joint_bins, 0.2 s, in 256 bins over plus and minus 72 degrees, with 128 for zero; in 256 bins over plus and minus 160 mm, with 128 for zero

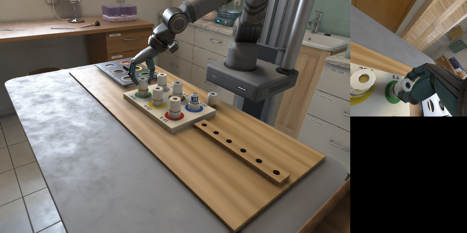R joints -49 39 -57 99 25 29 21, 571 -4 84, -2 3 -100, 85 -53 -3, 26, tips 15 20 104, 20 59 105, 6 59 105. Torso joints 500. Base. Camera 966 650 408, -55 -66 -52, -79 62 4

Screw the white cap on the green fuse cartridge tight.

131 149 118 106 129 163 170 36 128 128 128 128 128 128 128 128 128 128 128 128 128
